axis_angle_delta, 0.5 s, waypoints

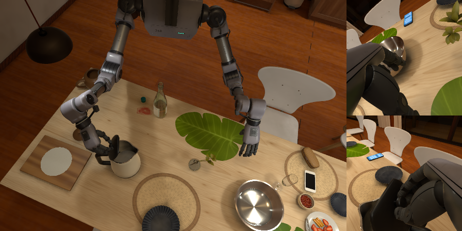R 714 -209 277, -10 55 -83, 98 22 3, 15, tips 15 32 124, 22 63 126, 5 61 125, -12 57 122, -30 58 110. L 593 424 175, 0 0 -100, -100 0 0, 96, tips 15 12 123, 26 -105 124, 5 -106 125, -16 -106 122, -40 -102 103. Base. Camera 1092 48 1250, -50 1 -87, -9 99 6

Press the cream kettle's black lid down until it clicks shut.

right position: -0.8 4.7 -3.7; rotation: -0.98 -0.18 0.00 26.7; gripper: 0.0; thumb: 0.1 1.3 -0.3; index: -0.1 -0.8 -0.2; middle: 0.0 -0.2 -0.1; ring: 0.0 0.0 0.0; little: 0.0 0.0 0.0
left position: 0.0 0.0 0.0
